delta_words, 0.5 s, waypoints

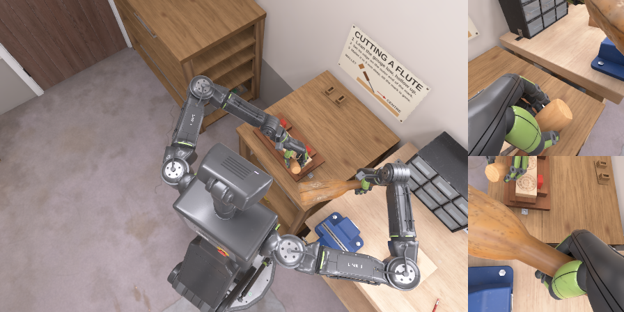R 434 1209 406, -10 91 -40, -12 39 91, 0, tips 14 46 120, 21 43 123, 4 45 124, -12 47 122, -27 47 108. L 225 1295 550, 4 89 -46, -100 0 -8, 32, tips 12 -20 124, 21 -67 126, 4 -67 125, -13 -64 120, -27 -62 109. Base. Camera 2278, -2 91 42, 100 2 0

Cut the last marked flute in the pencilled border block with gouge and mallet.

R left 1 up 2 tipleft 1t514534477i496470478m501490493l500499500 L right 3 away 2 close 15t503461486i499524491m501511496r501503499l500499500 B500500500
